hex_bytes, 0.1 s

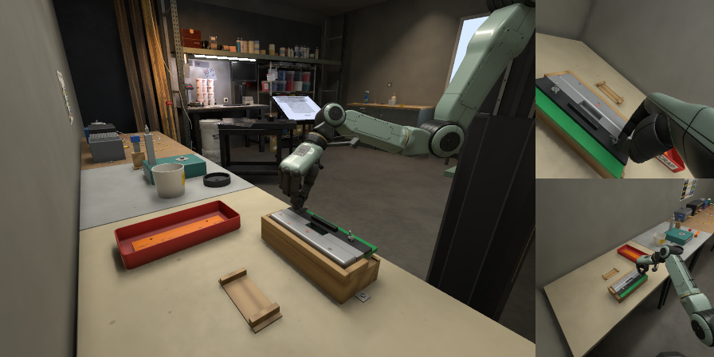R 82 294 613, -7 99 -7, -74 -10 -66, 0, tips 19 49 148, 22 65 150, 8 54 76, -13 52 68. Base. Camera 395, 0 34 94, 100 0 0

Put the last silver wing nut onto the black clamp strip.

8038007F48077D484DFED800800800800800800800800800800800800800800800
